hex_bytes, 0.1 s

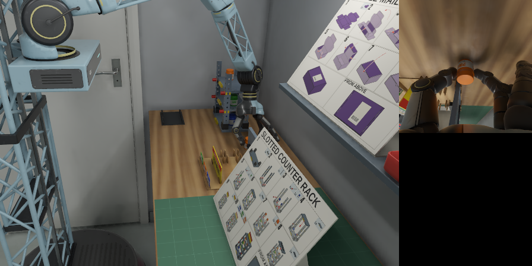R 235 670 1258, 5 96 -28, 99 0 15, 34, tips 0 -30 176, 30 114 166, 0 27 178, -30 114 165. Base. Camera 1509, 1 45 89, 100 -3 0

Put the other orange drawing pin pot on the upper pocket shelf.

800800800800800800DFA8008008008007DD80C8008008008007E2817800800800
